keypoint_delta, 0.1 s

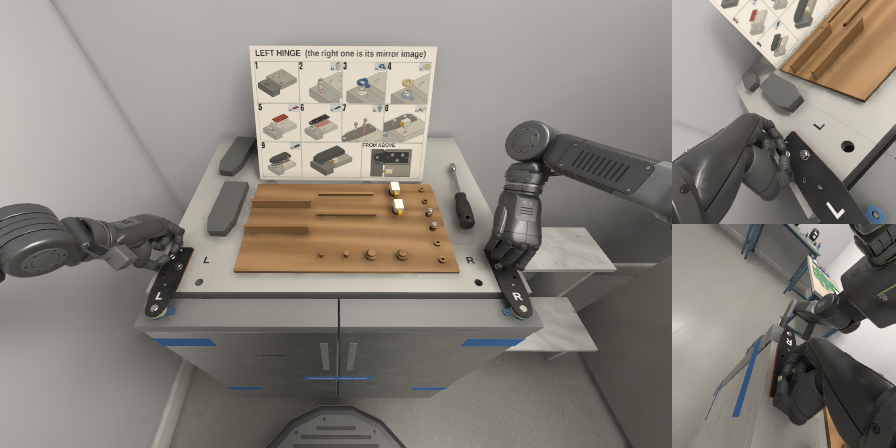R 338 460 303, -1 100 -5, -23 -5 -97, 0, tips 18 35 106, 19 56 107, 6 43 72, -10 40 64, -21 39 58. L -334 461 307, 2 100 3, -28 3 -96, 0, tips 17 -36 105, 19 -58 108, 6 -43 71, -10 -40 63, -21 -39 57. Base. Head 0 43. Camera 466, 0 76 65, 100 0 0

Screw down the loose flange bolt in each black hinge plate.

R498500499501501501510501500t500505498i501494498m500500497r500500497l501500498 L500500499504500500494499502t502494497i501509495m500500498r500500498l501500498 B500500500
